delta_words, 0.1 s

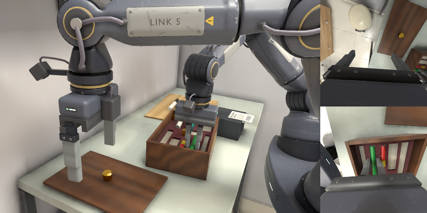R 113 346 625, 0 100 0, -95 0 31, 17. L -105 240 379, 0 100 0, 26 0 96, 110. Base. Camera 416, 2 35 94, 100 -5 0

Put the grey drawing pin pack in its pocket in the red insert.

R right 2 up 31 away 6 tipaway 0 L right 0 tipaway 0 B500500500
